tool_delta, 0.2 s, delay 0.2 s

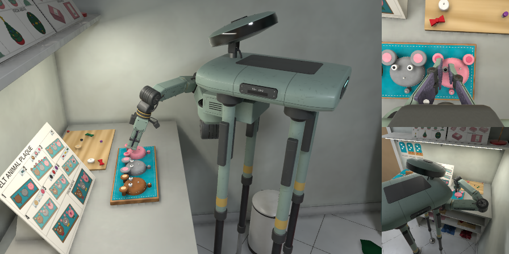R -260 670 1230, -37 93 -6, -16 0 99, 12. Base. Camera 752, 0 43 90, 100 -1 0

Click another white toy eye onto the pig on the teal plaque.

R495500512500500500495 B500500500
